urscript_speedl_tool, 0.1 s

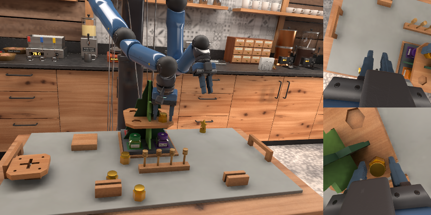R 35 375 931, 1 97 24, 100 0 -4, 52. L 222 280 1034, 17 85 -50, -96 2 -28, 20. Base. Camera 541, 3 34 94, 100 -8 0

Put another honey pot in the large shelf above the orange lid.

speedl(in_tool([-0.002, 0.000, -0.105, 0.00, 0.00, 0.00]), a=5) # right
rq_move(114) # right
speedl(in_tool([0.000, 0.000, 0.000, 0.00, 0.00, 0.00]), a=5) # left
rq_move(201) # left
set_base([0.000, 0.000, 0.00])
